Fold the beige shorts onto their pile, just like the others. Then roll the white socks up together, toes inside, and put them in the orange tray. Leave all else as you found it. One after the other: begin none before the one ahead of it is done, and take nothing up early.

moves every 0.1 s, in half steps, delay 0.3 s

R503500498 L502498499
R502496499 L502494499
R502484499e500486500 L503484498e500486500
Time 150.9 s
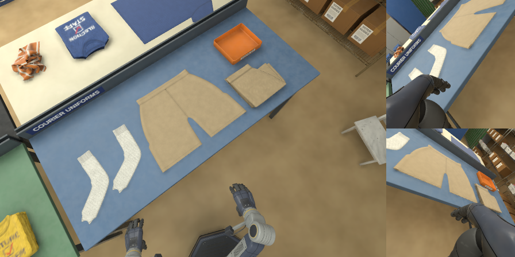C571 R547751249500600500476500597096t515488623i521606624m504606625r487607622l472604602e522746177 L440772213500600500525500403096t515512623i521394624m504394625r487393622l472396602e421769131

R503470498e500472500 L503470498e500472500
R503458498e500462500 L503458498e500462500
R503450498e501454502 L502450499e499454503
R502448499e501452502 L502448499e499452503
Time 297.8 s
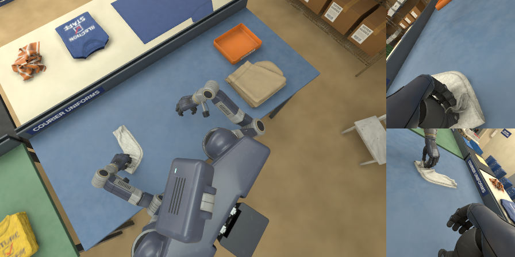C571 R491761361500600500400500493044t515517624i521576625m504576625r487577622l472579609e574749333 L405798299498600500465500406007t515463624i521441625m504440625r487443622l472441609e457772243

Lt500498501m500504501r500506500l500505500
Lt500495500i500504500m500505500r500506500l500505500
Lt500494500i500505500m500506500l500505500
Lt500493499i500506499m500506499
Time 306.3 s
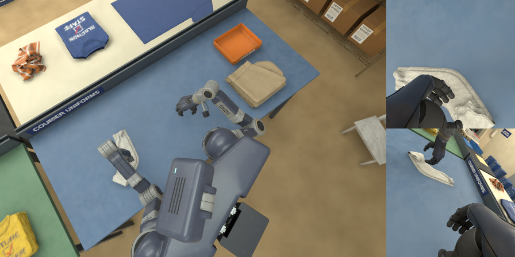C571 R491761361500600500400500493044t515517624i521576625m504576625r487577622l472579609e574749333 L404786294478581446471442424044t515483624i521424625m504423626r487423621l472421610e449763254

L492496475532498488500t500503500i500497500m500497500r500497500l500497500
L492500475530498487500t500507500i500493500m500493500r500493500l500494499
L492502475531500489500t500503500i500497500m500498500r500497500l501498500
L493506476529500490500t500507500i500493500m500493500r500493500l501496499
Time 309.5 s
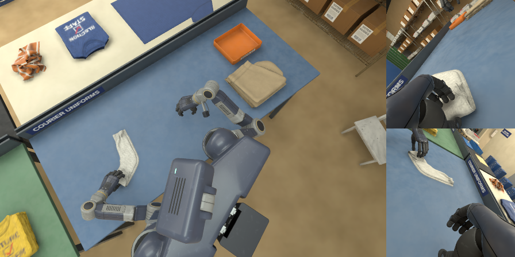C571 R491761361500600500400500493044t515517624i521576625m504576625r487577622l472579609e574749334 L397800276509596527466529410027t516471623i521431624m504427625r487430622l473428610e453774234

L500498496505500497500t500496499i500505499m500505499r500504500l500504500
L501498497t500496499i500505499m500505499r500504500l500504500
Lt500496499i500504499m500504500r500504500l500504500
Lm500503500
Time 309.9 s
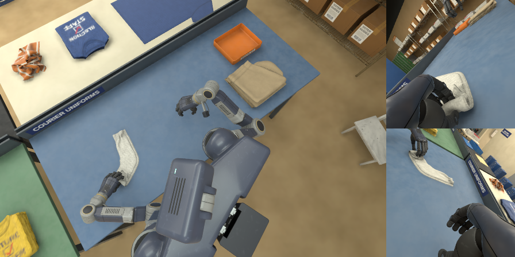C571 R491761361500600500400500493044t515517624i521576625m504576625r487577622l472579609e574749333 L397799276511594533467535412015t516464622i521436624m504431625r487434622l472431610e453775234

Lt500497500i500503500m500502500r500502500l500503500
Lt500497500m500502500r500502500
Lt500496500i500504500m500502500r500502500l500502500
Lt500496499i500504499m500503500r500503500l500502500
Lt500495499i500505499m500503500r500503500l500503500
Lt500494498m500504499r500503500l500503500
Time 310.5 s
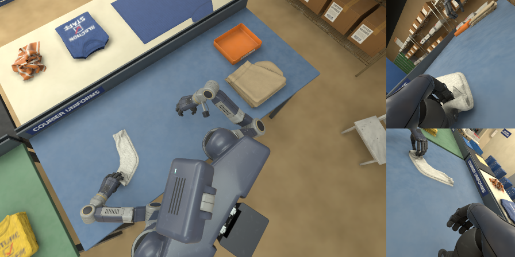C571 R491761361500600500400500493044t515517624i521576625m504576625r487577622l472579609e574749333 L397799276511593534467536413007t516460622i521440624m504437624r487439622l472438610e453774234

hold
Lt500494498i500506498r500502500l500502500
hold
L502498499498500501500m500503500
L502494499491500505500
L503490501485500506500t500493498r500501500
L501490502483500507500l500501500
L501488502482500508500i499506499r500501500
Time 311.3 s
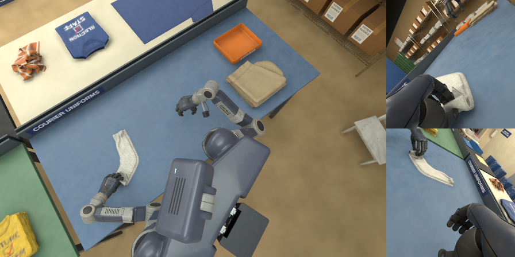C571 R491761361500600500400500493044t515517624i521576625m504576625r487577622l472579609e574749333 L397799276511594533467534412004t517460622i521441624m504440625r487443622l472442610e453775234

L502488503479500508500m500503499r500501500
L503488505479500508500t500492497
L502488503477500509500i500507498m501504499r500502500l500501500
L504490502476500510500t500491497
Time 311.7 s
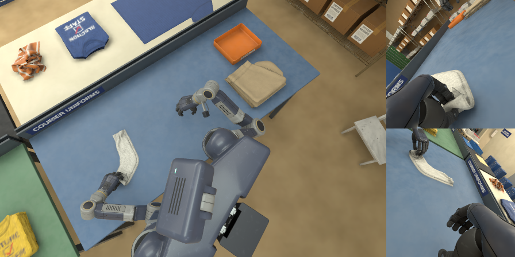C571 R491761361500600500400500493044t515517624i521576625m504576625r487577622l472579609e574749334 L397797276505598519465520408004t517460623i521441625m504440625r487444622l472443610e453774235

L505492504474500511500
L503494505474500511500m500503499e500492516
L503494505474500511500t500490497i500507498l501501500
L504496507471500510500
